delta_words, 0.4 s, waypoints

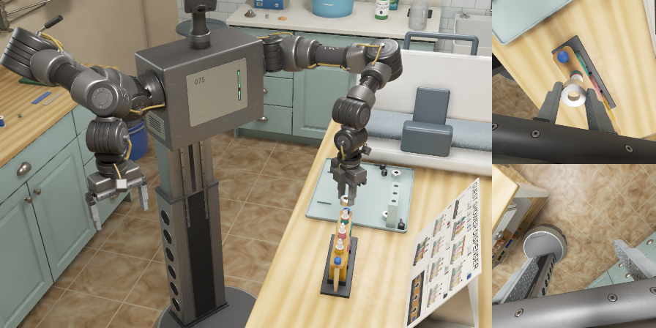R -315 824 1101, 0 100 0, -80 0 -60, 110. L 273 1032 1434, 0 100 0, 52 0 -85, 33. Base. Camera 1230, -1 53 85, 100 3 0

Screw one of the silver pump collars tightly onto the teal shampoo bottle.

R away 1 L up 2 near 6 tipaway 0 close 11 B501500500
